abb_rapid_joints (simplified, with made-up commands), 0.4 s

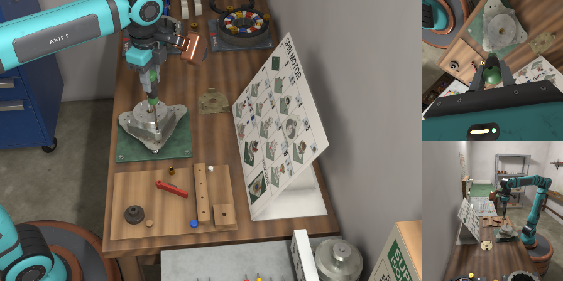R joints -7 -14 105 0 89 59, 510 53 1042, 0 1 -100, 79 61 1, 31. Camera 233 -841 1801, 30 62 -73, 89 -46 -1
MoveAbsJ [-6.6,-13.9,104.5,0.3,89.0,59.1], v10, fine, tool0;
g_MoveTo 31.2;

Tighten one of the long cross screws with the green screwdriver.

MoveAbsJ [-6.8,-13.9,104.6,0.0,89.2,116.4], v10, fine, tool0;
g_MoveTo 21.6;
